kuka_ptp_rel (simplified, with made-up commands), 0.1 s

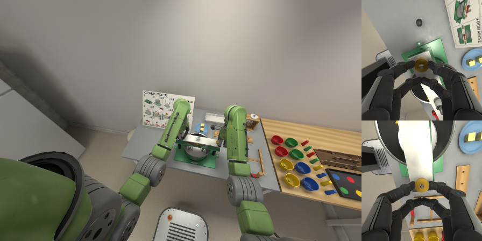R joints -7 2 56 56 118 150 131, 540 -144 182, 0 0 -100, 100 -10 0, 21, tips 19 -18 145, 18 19 146, -18 5 140, -18 -4 141. L joints -11 0 60 52 59 -147 -133, 535 108 183, 0 0 -100, 91 -41 0, 22, tips 19 18 146, 18 -20 146, -18 -5 142, -18 6 141. Torso joints 827. Base. Camera 110 18 832, 64 14 -75, 22 -98 0

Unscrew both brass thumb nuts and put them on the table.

R: PTP_REL {A1 -0.19, A2 0.31, A3 1.36, A4 -2.57, A5 1.15, A6 -1.61, A7 -10.86}
R: GRIP(6.7)
R: SET_thumb({thumb_x 0.0, thumb_y -4.0, thumb_z 3.0})
R: SET_index({index_x 0.0, index_y 4.1, index_z 5.1})
R: SET_middle({middle_x 0.0, middle_y 5.1, middle_z 4.1})
R: SET_ring({ring_x 0.0, ring_y -5.1, ring_z 4.1})
L: PTP_REL {A1 0.10, A2 0.39, A3 1.55, A4 -3.00, A5 -1.65, A6 2.11, A7 10.62}
L: GRIP(6.9)
L: SET_thumb({thumb_x 0.1, thumb_y -1.0, thumb_z -0.1})
L: SET_index({index_x 0.0, index_y 1.1, index_z -1.0})
L: SET_middle({middle_x 0.0, middle_y 1.0, middle_z -1.1})
L: SET_ring({ring_x 0.0, ring_y -1.1, ring_z -0.9})
